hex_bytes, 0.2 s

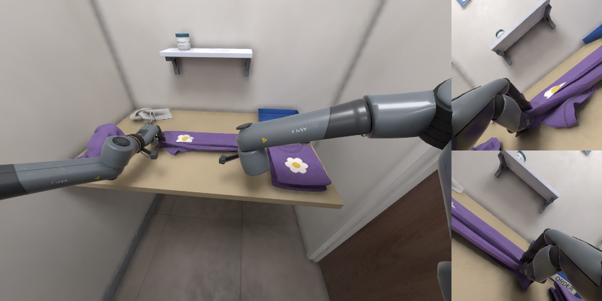R 75 391 495, 4 84 54, 8 -54 84, 0, tips 16 37 123, 24 52 125, 6 54 126, -13 47 121. L -276 392 530, 5 84 54, -9 54 -83, 0, tips 16 -36 124, 24 -52 125, 6 -53 126, -13 -48 121. Base. Head 0 40. Camera 428, 0 64 77, 100 0 0

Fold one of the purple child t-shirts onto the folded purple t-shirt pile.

7FC7A380D7F37FB80DFFF80080080080080080080080080080080080080186080D800800800FFF800800800800800800800800800800800800800800800800800
